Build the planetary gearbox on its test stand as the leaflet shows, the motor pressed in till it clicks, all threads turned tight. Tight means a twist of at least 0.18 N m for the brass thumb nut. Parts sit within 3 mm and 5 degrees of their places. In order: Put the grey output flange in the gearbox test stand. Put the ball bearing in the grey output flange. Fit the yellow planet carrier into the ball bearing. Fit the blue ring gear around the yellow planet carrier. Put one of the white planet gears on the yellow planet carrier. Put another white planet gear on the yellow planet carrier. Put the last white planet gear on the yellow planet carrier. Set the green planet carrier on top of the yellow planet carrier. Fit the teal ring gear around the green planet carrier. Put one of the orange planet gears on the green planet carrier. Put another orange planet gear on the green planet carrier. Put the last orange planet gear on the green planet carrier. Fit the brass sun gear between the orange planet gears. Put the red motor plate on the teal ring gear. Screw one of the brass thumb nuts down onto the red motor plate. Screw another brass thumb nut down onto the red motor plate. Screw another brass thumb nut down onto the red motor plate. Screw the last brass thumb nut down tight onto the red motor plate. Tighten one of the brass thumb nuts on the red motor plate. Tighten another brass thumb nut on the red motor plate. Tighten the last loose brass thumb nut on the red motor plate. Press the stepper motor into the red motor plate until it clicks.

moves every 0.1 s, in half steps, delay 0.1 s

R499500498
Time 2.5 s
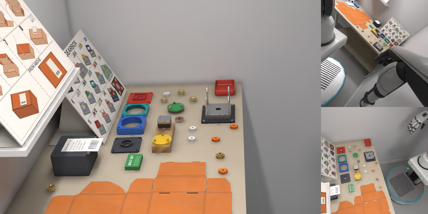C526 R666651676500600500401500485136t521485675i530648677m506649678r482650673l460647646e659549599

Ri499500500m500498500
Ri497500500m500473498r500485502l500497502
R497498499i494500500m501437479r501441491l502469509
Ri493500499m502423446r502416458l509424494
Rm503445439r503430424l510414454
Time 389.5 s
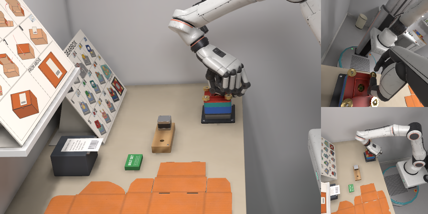C526 R542694658503600497592497461012t524542654i525589656m509563594r486559583l469558576e592592623

R504498499503386498500i500501500m500500508r500499503l501499504
R503496500502386499500m500500503
R504496502502384499500m500500503r500500503l500500502
R504496502502384499500m500500503r500500503l500500502
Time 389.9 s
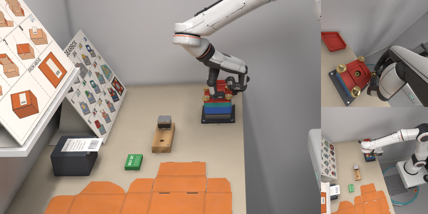C526 R543694658503600501590497544013t524542654i525591656m509562602r486558587l469557580e599586610

R501498502503386500500l500500502
R501500502503390500500r500500503l501500502
R503502500503396500500t500503500i500497500r500499505l501499503
R501502502501402502500t500505500i500495500r500499504
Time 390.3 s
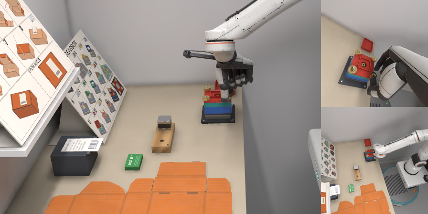C526 R543695659502600503527496596013t524542654i525591657m509562605r486558591l469556583e621580602

R501502502500410503500
R503500500501432504500t500499500i501495500
R503500500502468503500t500500499i500499499
Rt500502499i501497498m500500498r500500498l500500498
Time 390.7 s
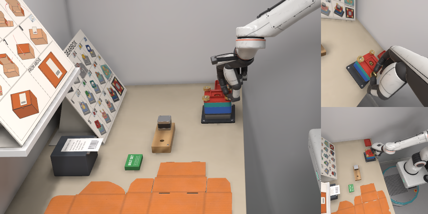C526 R543695659500600504470496595009t525544655i525587657m509562605r486557594l470556585e640580595

Ri500498498m500500496r500500496l501500496
Rt500504499i500497499m500500495r500500496
Rm500500496r500500496l501501497
Rm500500497r500501497l500501497
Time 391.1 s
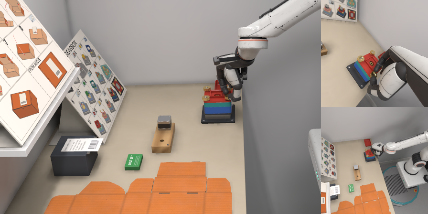C526 R543695659499600504469496595008t524545654i525586656m509562600r486557590l470556581e642580595

R500500500500520500500m500500497
R502500499500556500500i500497499r499501498
R500500497500580500500t501504499
R499502498499596498500
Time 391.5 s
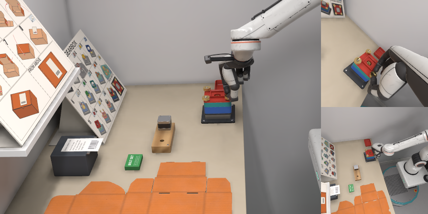C526 R543695659499600505496495600007t524545654i525585656m509562597r486558587l470557579e637579597

R499502498499604498500t501504499i500497500
R496502498499610498500t502505498m500500499r500501499l500500499
R496502498498614497500t502506498i501496499m500500498r500501498
R497504500496616498500t502507498i501495498m500501498r500501497l501501498
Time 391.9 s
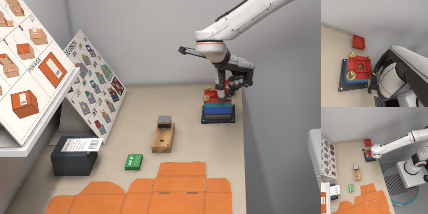C526 R543695658502600504568496573006t524546654i525585657m509562596r486558586l469557578e614581603

R497504500497614500500t502508497i501494497m500501498l501501498
R497504500497614500500i501493497m500501498r500501497l501501498
R497504502497614500500t502509497m500500497l500501498
R497504502497616500500i501492497m500500497r500501497l500501498
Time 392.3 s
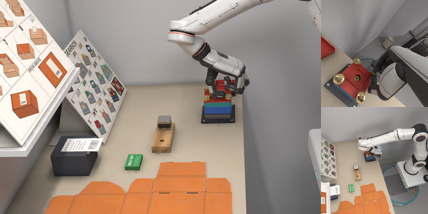C526 R543695658504600501600496496007t524546654i525585657m509563594r486559583l469558575e594589614

R497504502497614502500
R500504503497614502500t502510497i501491496m500501498r500501498l500501498
R500504503497610502500t502508497i502492497l500500499
R501504502497574502500t501503499i501497499
